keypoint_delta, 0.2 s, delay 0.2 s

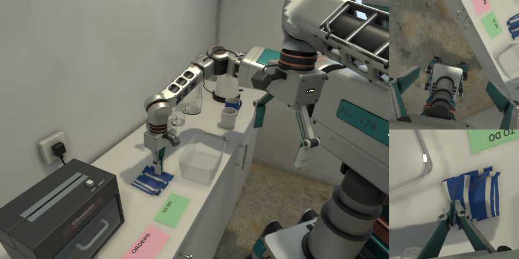R -121 634 713, -3 100 -6, -48 -7 -87, 4. L 191 307 439, 0 100 0, -34 0 94, 144. Camera 656, 2 53 85, 100 -3 0

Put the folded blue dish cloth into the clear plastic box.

R493477487504500507499500499 L500500500500500500500500500
